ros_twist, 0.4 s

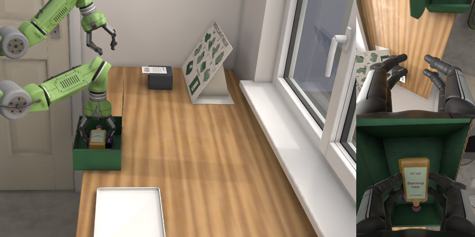R 481 52 71, -1 0 -100, -99 10 1, 50, tips 18 -33 146, 18 33 146, -18 33 146, -18 -33 146. L 526 352 293, 40 -1 -92, -92 -1 -40, 35, tips 18 25 146, 18 -25 147, -18 -26 146, -18 26 147. Base. Camera 424 -1465 954, 19 86 -47, 98 -18 7

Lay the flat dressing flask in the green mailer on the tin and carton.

right_twist: {linear: {x: 0.000, y: 0.001, z: -0.046}, angular: {x: 0.00, y: 0.00, z: 0.00}}
right_gripper: {position: 0.035}
right_thumb: {thumb_x: 0.000, thumb_y: 0.000, thumb_z: 0.000}
right_index: {index_x: 0.000, index_y: 0.000, index_z: 0.000}
right_middle: {middle_x: 0.000, middle_y: 0.000, middle_z: 0.000}
right_ring: {ring_x: 0.000, ring_y: 0.000, ring_z: 0.000}
left_twist: {linear: {x: 0.000, y: 0.000, z: 0.000}, angular: {x: 0.00, y: 0.00, z: 0.00}}
left_gripper: {position: 0.034}
left_thumb: {thumb_x: 0.000, thumb_y: 0.000, thumb_z: 0.000}
left_index: {index_x: 0.000, index_y: 0.000, index_z: 0.000}
left_middle: {middle_x: 0.000, middle_y: 0.000, middle_z: 0.000}
left_ring: {ring_x: 0.000, ring_y: 0.000, ring_z: 0.000}
cmd_vel: {linear: {x: 0.000, y: 0.000}, angular: {z: 0.000}}
